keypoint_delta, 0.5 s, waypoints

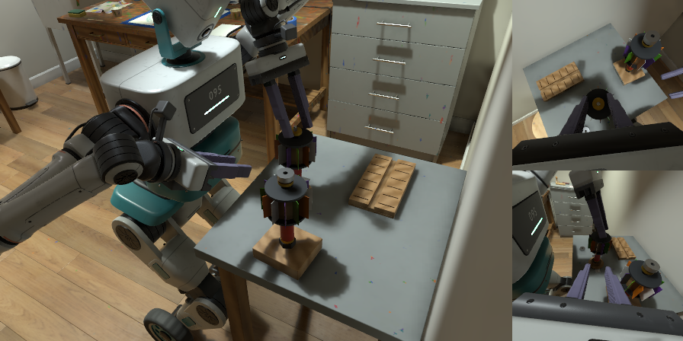R -71 469 621, 60 54 59, 70 -1 -71, 36. L 59 460 740, 26 91 -33, -79 0 -61, 46. Base. Camera 652, -4 61 79, 100 7 0

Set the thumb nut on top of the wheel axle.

R501499500500501500500501500 L511475534465499502484499467 B500500500
